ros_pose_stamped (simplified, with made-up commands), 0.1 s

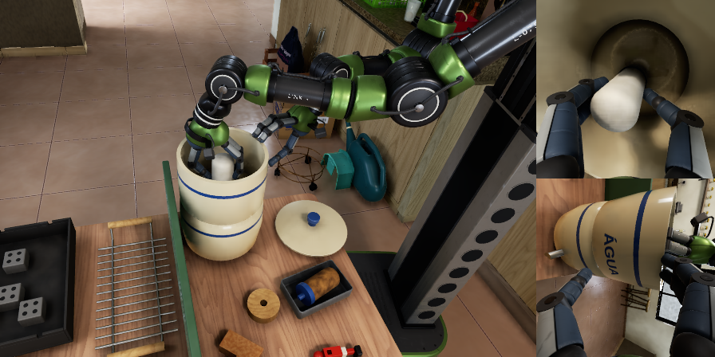R 547 58 246, 73 51 -45, 37 26 89, 95, tips 0 -57 146, 12 56 146, -12 55 146. L 656 135 229, -27 0 -96, 96 2 -27, 46, tips 0 32 145, 12 -31 147, -12 -31 147. Base. Camera 640 788 806, -11 -74 -67, -99 5 10
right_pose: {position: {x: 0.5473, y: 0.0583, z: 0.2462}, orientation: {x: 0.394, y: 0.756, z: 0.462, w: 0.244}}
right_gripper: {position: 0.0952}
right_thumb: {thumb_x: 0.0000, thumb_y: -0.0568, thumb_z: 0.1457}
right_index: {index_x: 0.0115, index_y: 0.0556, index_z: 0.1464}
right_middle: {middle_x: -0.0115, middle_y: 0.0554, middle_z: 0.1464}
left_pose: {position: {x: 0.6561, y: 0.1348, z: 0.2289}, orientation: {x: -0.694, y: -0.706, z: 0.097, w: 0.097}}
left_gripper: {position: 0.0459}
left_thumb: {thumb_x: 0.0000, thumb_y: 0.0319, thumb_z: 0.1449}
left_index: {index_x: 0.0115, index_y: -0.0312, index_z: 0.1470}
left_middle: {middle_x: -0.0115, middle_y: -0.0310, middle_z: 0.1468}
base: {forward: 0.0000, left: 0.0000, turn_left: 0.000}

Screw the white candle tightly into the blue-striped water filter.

right_pose: {position: {x: 0.5440, y: 0.0560, z: 0.2301}, orientation: {x: 0.401, y: 0.767, z: 0.443, w: 0.233}}
right_gripper: {position: 0.0802}
right_thumb: {thumb_x: 0.0000, thumb_y: -0.0566, thumb_z: 0.1452}
right_index: {index_x: 0.0115, index_y: 0.0275, index_z: 0.1463}
right_middle: {middle_x: -0.0115, middle_y: 0.0284, middle_z: 0.1464}
left_pose: {position: {x: 0.6567, y: 0.1364, z: 0.2292}, orientation: {x: -0.588, y: -0.797, z: 0.110, w: 0.083}}
left_gripper: {position: 0.0503}
left_thumb: {thumb_x: 0.0000, thumb_y: 0.0343, thumb_z: 0.1448}
left_index: {index_x: 0.0115, index_y: -0.0347, index_z: 0.1470}
left_middle: {middle_x: -0.0115, middle_y: -0.0345, middle_z: 0.1468}
